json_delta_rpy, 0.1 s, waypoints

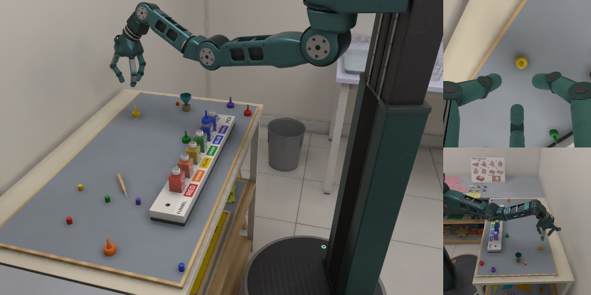R 657 -317 153, 6 1 -100, -99 13 -6, 44, tips 0 -31 152, 26 15 153, -26 15 152. Base. Camera 350 1000 706, 0 -84 -54, -100 1 -1

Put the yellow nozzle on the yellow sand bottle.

{"arm": {"position": {"x": -2.3, "y": -1.2, "z": -73.9}, "rotation": {"roll": -1.1, "pitch": 0.6, "yaw": -0.3}, "thumb": {"thumb_x": 0.0, "thumb_y": -0.2, "thumb_z": 0.5}, "index": {"index_x": -0.3, "index_y": 0.4, "index_z": 0.0}, "middle": {"middle_x": -0.3, "middle_y": -0.3, "middle_z": 0.0}}, "base": {"forward": -0.2, "left": 0.0, "turn_left": 0.0}}
